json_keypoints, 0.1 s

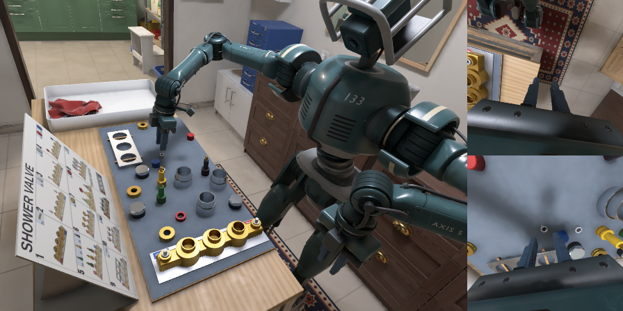R 454 -361 72, 12 1 -99, 6 100 2, 32. L 324 271 143, 0 0 -100, 0 100 0, 24. Base. Camera 738 408 649, -50 -63 -59, -83 54 13
{"right": {"points": [438.9, -361.7, 191.4, 452.1, -386.3, 71.9, 455.1, -334.9, 72.7]}, "left": {"points": [325.1, 271.4, 263.5, 324.5, 292.8, 143.4, 324.5, 249.3, 143.5]}, "base": [0.0, 0.0, 0.000]}

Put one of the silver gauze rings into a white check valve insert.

{"right": {"points": [439.0, -361.9, 185.3, 452.2, -387.0, 65.9, 455.3, -335.6, 66.6]}, "left": {"points": [325.0, 271.6, 263.1, 324.4, 293.1, 143.0, 324.4, 249.6, 143.1]}}
